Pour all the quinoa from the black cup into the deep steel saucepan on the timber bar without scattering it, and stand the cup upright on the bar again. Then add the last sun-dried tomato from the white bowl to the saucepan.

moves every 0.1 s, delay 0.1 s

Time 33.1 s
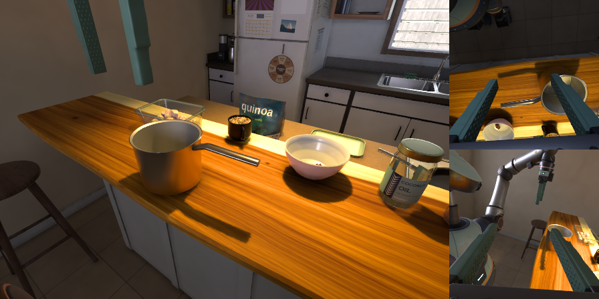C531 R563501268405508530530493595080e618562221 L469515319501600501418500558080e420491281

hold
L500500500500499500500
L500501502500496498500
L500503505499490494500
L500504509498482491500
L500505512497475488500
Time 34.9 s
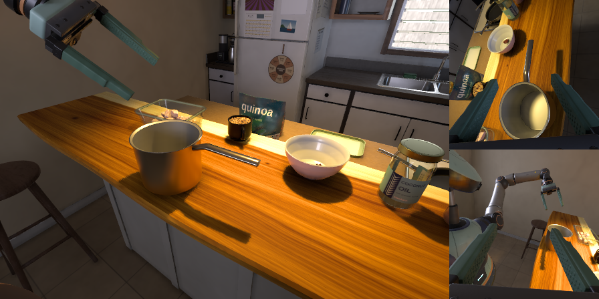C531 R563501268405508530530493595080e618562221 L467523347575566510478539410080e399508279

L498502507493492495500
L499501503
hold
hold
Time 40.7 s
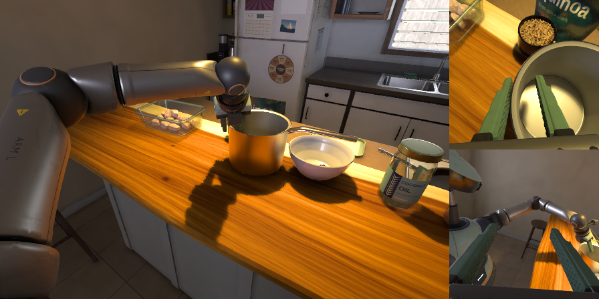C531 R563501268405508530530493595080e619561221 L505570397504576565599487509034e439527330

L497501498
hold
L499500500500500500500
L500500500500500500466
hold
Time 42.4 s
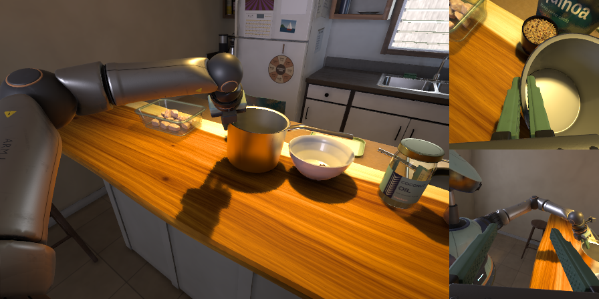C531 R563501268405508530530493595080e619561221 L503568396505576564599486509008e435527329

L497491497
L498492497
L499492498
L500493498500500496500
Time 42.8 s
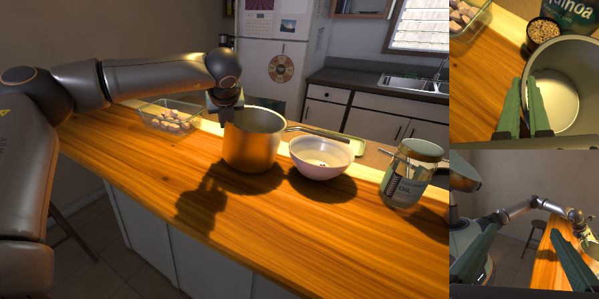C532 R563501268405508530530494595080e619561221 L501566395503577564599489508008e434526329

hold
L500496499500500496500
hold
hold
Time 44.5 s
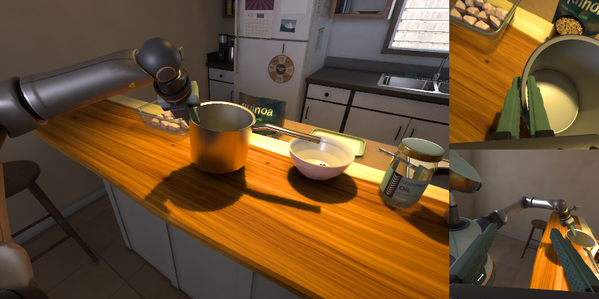C532 R563501268405508530530494595080e619561221 L478561387511576564599486501008e410536319

L461499487500503498500
L462500487500503498500
L465503488500503497500
L470505490500503497500
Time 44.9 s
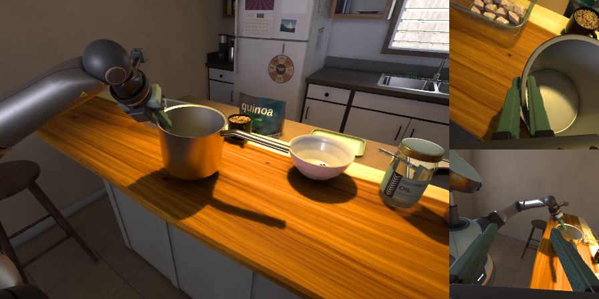C532 R563501268405508530529494595080e619561221 L461562382514576564599486495008e398549310

L476508491500503498500
L484508494500502498500
L490508496499501498500
L495506497
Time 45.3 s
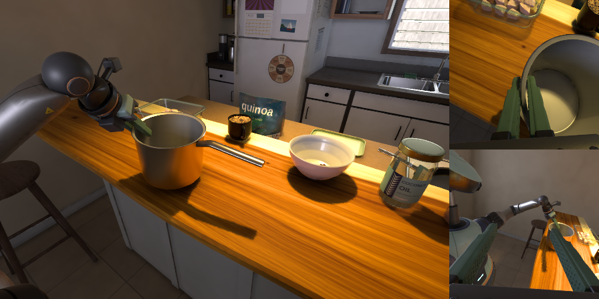C532 R563501268405508530530494595080e619561221 L450566379518575564598485490008e393560303

L498505498
L500502499
L501502499
L501503499500501501526
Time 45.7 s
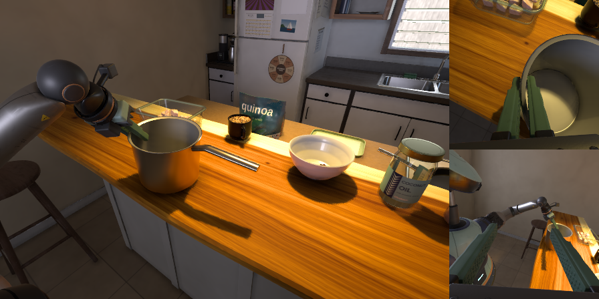C531 R563501268405508530530493595080e619561221 L449568378518575563598484490008e392562301

hold
hold
hold
hold
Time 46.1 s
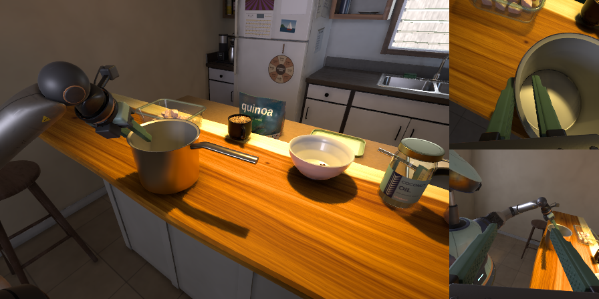C531 R563501268405508530530493595080e619561221 L449569378518576563598485489028e392562301

L500501500
L500499500
L500494500
L500487501500500501500
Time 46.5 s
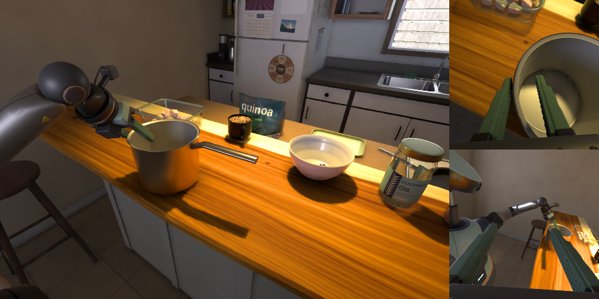C531 R563501268405508530530493595080e619561221 L449569378518576563598485489034e392562301

L500480502501499502500
L500475503501499503504
L501474503501500504500
L501478503501500503500
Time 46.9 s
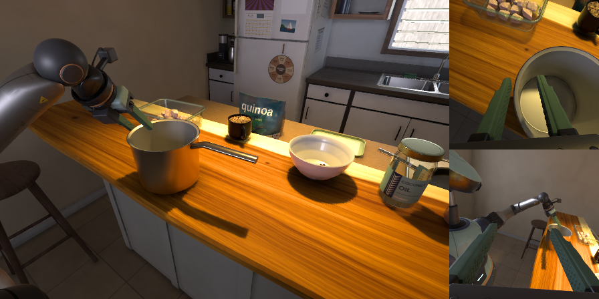C531 R563501268405508530530493595080e619561221 L449560379515576564599489490038e394557305

L500484502501500503500
L499491501501500502500
hold
L500499501
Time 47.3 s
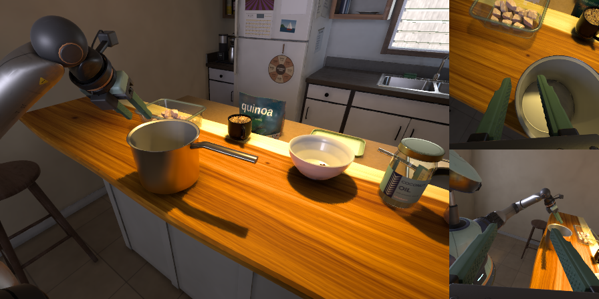C531 R563501268405508530530493595080e619561221 L449554380513575565599492489038e396552308

hold
hold
L505500501
L512499503500499500500
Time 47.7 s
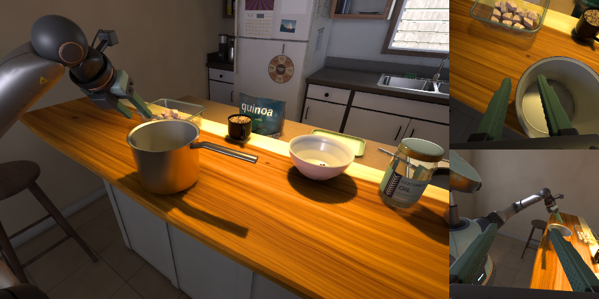C531 R563501268405508530530493595080e619561221 L449554380513575565599492490038e396552308

L522497507500498501500
L531495510e515474514
L541494513500498501500e521466517
L547494515501497501500e529463520
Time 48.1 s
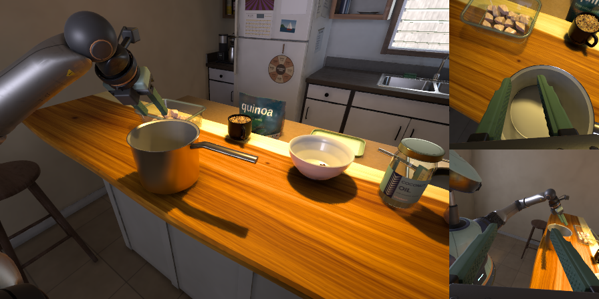C531 R563501268405508530530494595080e619561221 L460552383510575565599493492038e400545312

L551497516500496501500e536463521
L552499517500496501500
L551501518501495501500
L551505518501495501500
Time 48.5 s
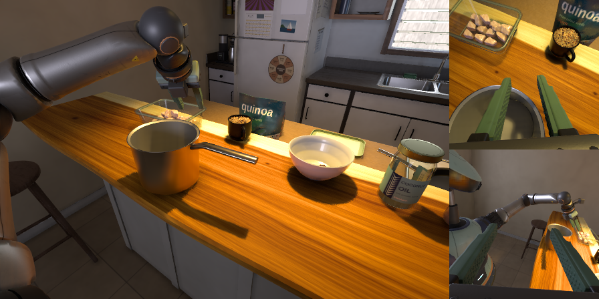C531 R563501268405508530530493595080e619562221 L482551391504575566600496498038e415529321

L549509518501495501500
L547512518501495501500
L543519519501495502500e553495510
L538524519501495502500e550501508
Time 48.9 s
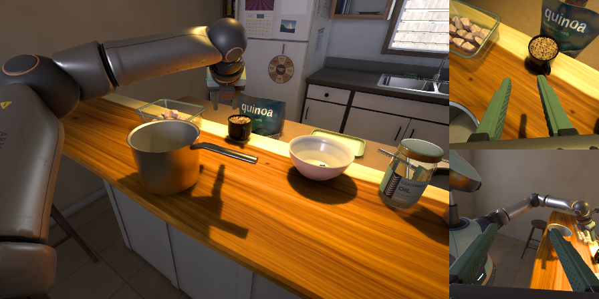C531 R563501268405508530530493595080e619561221 L503555399497575566600498507038e438522328

L528526517500496501500e540507507
L519525514500497501500
L511520510501498500500
L505513506501498500500
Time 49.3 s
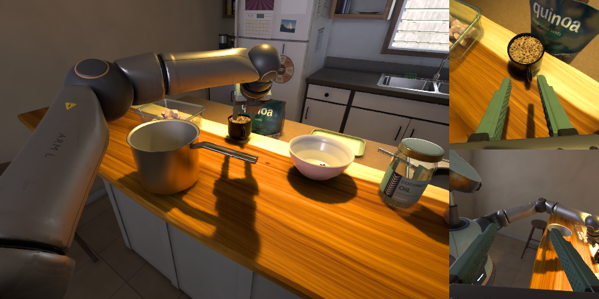C531 R563501268405508530530493595080e619561221 L514565406491575566599500513038e456524331

L501506503
hold
hold
hold
L501503502
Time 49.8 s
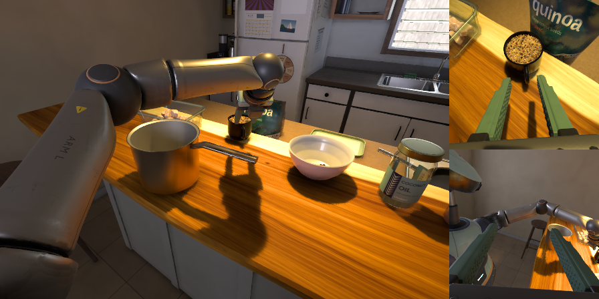C531 R563501268405508530530493595080e619561221 L515568407490574566599500514038e459526332

L501509504500499500500
L501516507500498500500
L500521509500498500495
L500524510500498500500
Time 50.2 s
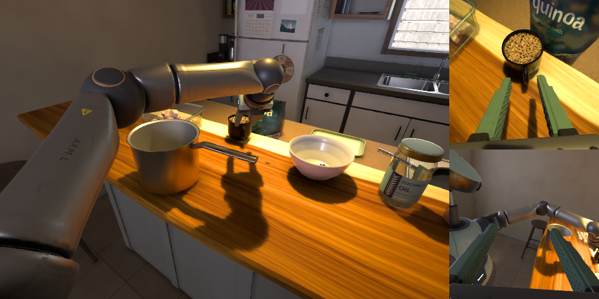C531 R563501268405508530530493595080e619561221 L515572409489574566599500516038e460528332

L500523510500498500490
L500521509
L499518507
L499513505
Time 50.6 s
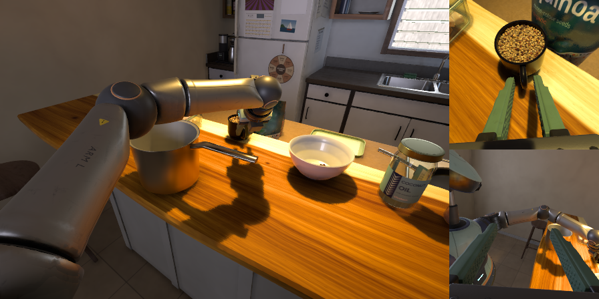C531 R563501268405508530530493595080e619561221 L515581413488574566598500518028e463533334

L500507503
hold
L500501500
L500500500500500500472
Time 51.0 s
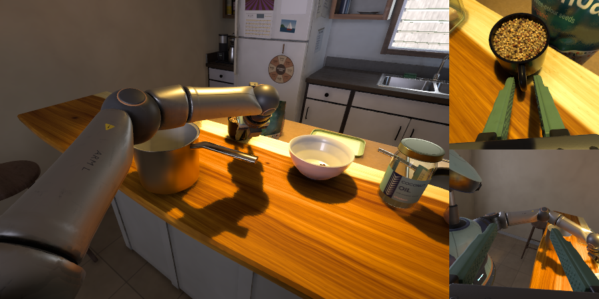C531 R563501268405508530530493595080e619561221 L515585414488574566598500518028e464535334

hold
L500500500
hold
hold
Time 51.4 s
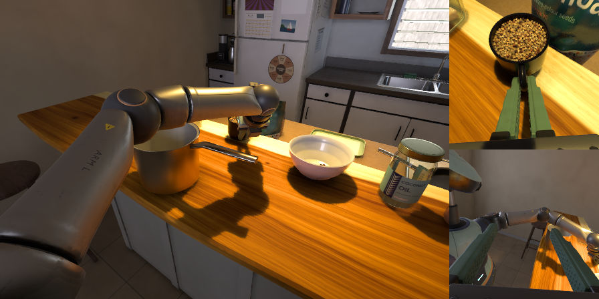C531 R563501268405508530530493595080e619561221 L515585414488574566598500518009e464535334

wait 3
L500495500
L499488499
L498476498501502500500
L497466496501504500500
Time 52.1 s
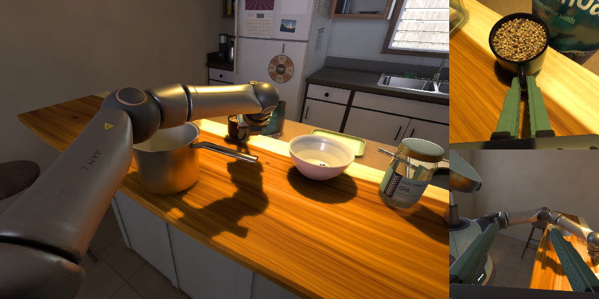C532 R563501268405508530530494595080e619561221 L515584414488575565598500518009e464535334

L495457491501506500500
L491453487501509500500
L487455483501513500500
L483459479501516500500e456484491
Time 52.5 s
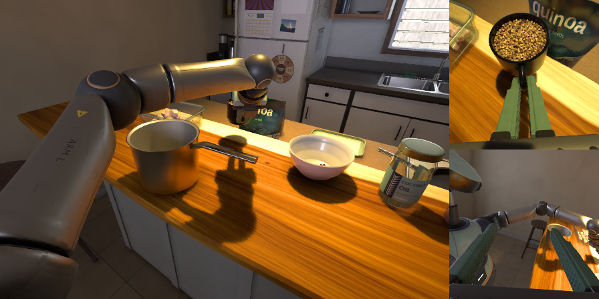C532 R563501268405508530530494595080e618561221 L512567410494575566600500509009e456527332

L480467474501517500500e452489489
L478473470501518500500
L475479467501519500500
L473482464500519500500
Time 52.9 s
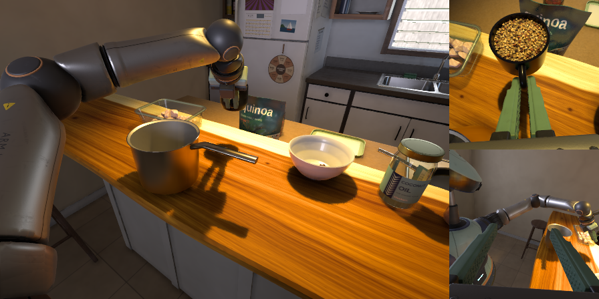C531 R563501268405508530529493595080e619561221 L504553400511574566599500483009e435523328

L471487462500518500500
L470490460500517500500
L468494459499514499500
L467495458497512499500
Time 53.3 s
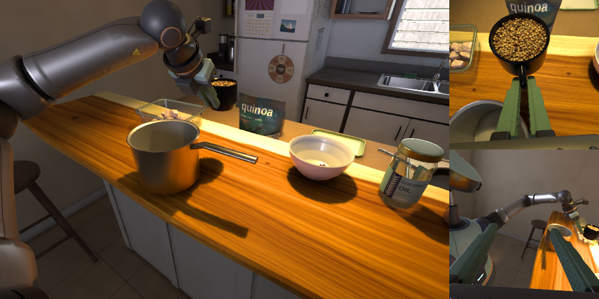C531 R563501268405508530529494595080e619561221 L491548383529575560590500457009e414531321

L466497457495509498500
L466499457494506498500
L466501457493503498500
L467501459492501497500
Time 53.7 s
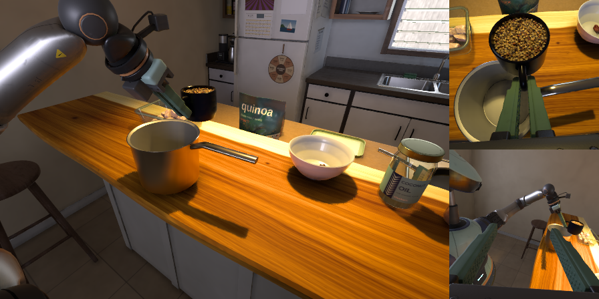C532 R563501268405508530529494595080e619561221 L477547365538578550583495445009e401543313

L471501465493500497500
L477501471494500498500
L484501479496500499500
L490500488498500499500
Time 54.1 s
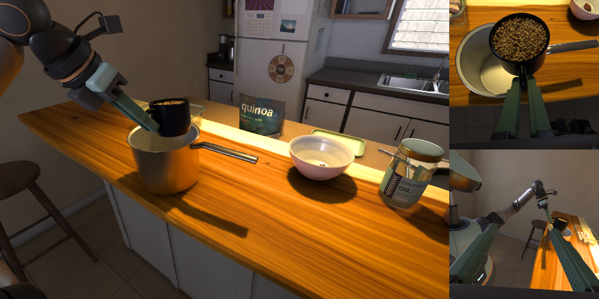C531 R563501268405508530529493595080e619561221 L464548349542581541582486444009e395552307

L496499495
L499499498
hold
hold
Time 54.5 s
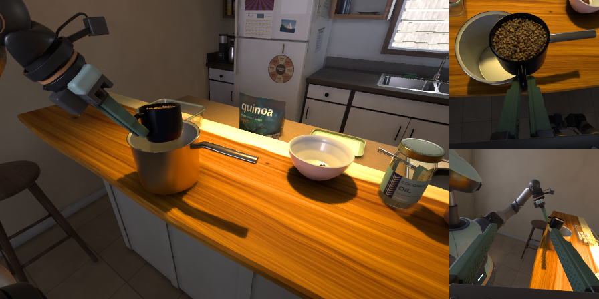C532 R563501268405508530530494595080e619561221 L462548346542582539582485445009e394554305

hold
L502498500499498498500
L504497499498496497500
L506496498496493497500
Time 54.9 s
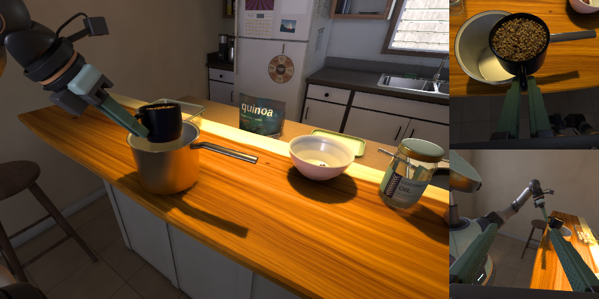C531 R563501268405508530530493595080e619561221 L462548346542582539582483446009e394554306

L508494498494491497500
L511493499492488496500
L514493500491486495500
L515494500491485494500
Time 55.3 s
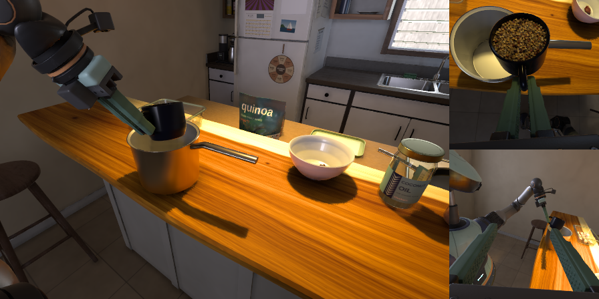C531 R563501268405508530530493595080e619561221 L465547346541584536588475460009e396549308

L515494501492484494500
L514493502493484493500
L514494503493484493500
L513494505493484492500
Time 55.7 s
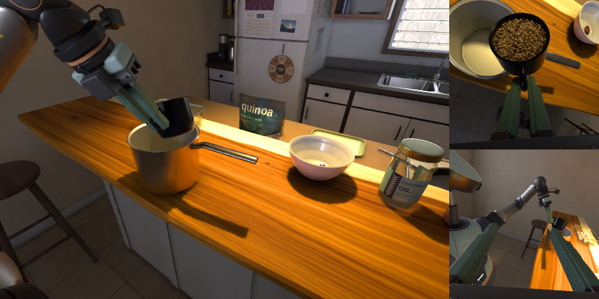C531 R563501268405508530530494595080e619561221 L472544346540585534592463485009e400544311

L513494506493484492500
L512494507493485492500e504491502
L511495507494485491500
L510495508495485490500
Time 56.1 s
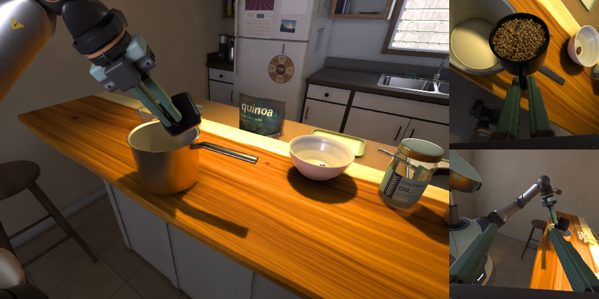C532 R563501268405508530530494595080e619561221 L477542349541585533587453512009e402539313

L509495508495485490500
L508495509495486489500
L506495508495487489500
L504495508496488489500
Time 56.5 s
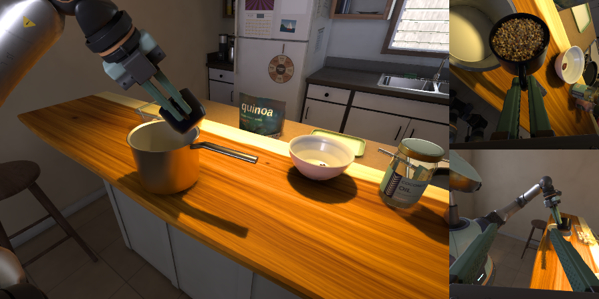C532 R563501268405508530530494595080e619561221 L482541352546581535574443535009e403539314

L503496508497488488500
L502497507497489487500
L500497507497490487500
L499496506497491487500
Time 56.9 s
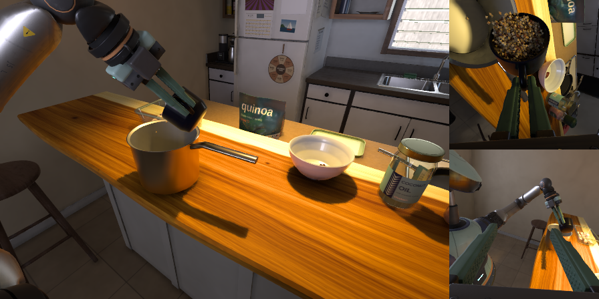C531 R563501268405508530530494595080e619561221 L483540356554575539555434551009e401542313

L498497506498492486500
L496497505498493485500
L495497504498494485500
L494497504499495484500
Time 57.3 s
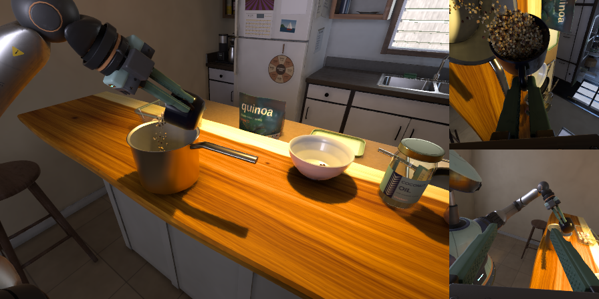C531 R563501268405508530530494595080e619561221 L482539359564564543533427560009e397548309

L493497503499496484500
L491496502499496484500
L491495502499497483500e493525485
L491495501499498483500
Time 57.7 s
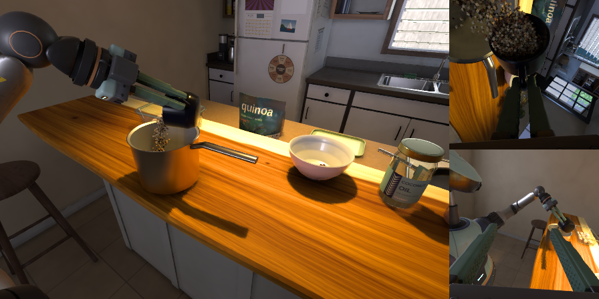C532 R563501268405508530530494595080e619561221 L479538360575548546510424564009e393558303

L490495501499499483500
L489496501499499483500
L488496501500500483500
L488496500500500483500
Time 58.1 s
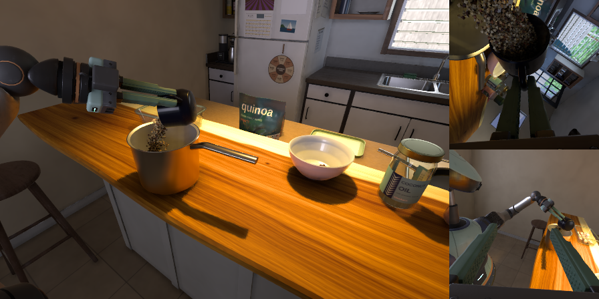C531 R563501268405508530530493595080e619561221 L475536361584529547489425565009e390569296

L487496500499501483500e502526486
L487497500499502483500e505526488
L487498501499502483500e506525488
L489500501499502485500
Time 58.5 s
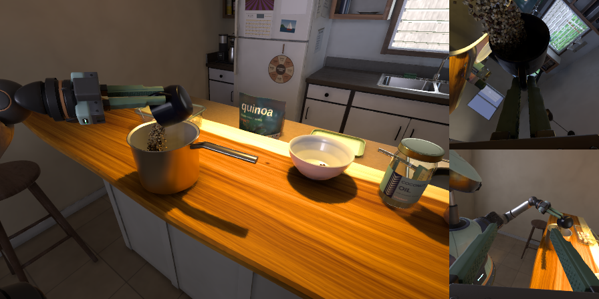C531 R563501268405508530530494595080e619561221 L469535361589507545472431567009e391580289

L491500500499502487500
L493499500499501491500e501508492
L495500500499501494500e498502493
L498500500
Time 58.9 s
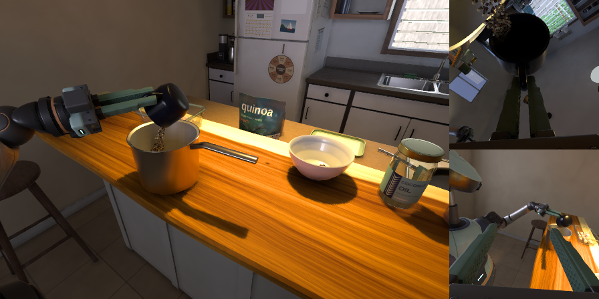C532 R563501268405508530530493595080e619561221 L465535361590490543461439569009e393587285

hold
hold
hold
hold
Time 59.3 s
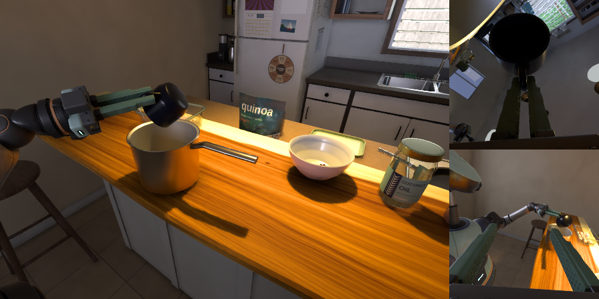C531 R563501268405508530530494595080e619561221 L465535362590488542460440569009e392587284

hold
hold
hold
hold
